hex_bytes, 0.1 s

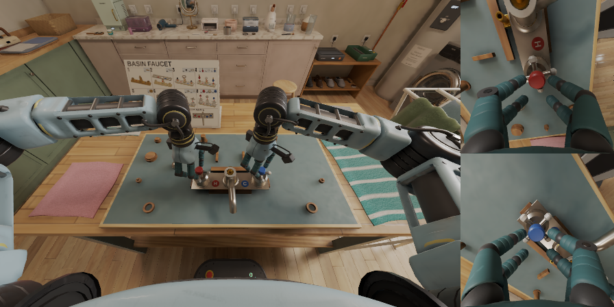R 88 416 281, 0 100 -1, -69 0 -72, 31, tips 18 -24 131, 19 23 131, -19 23 131, -19 -23 130. L -119 417 272, 0 100 -1, -20 -1 -98, 31, tips 18 24 131, 19 -24 131, -19 -23 131, -19 23 131. Base. Head 0 51. Camera 534, 0 78 63, 100 0 0

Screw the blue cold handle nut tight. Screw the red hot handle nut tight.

808833804806803536B8D8008008008008008008008008008008008008028307FD80180355DB7D800800800800800800800800800800800800800800800800800
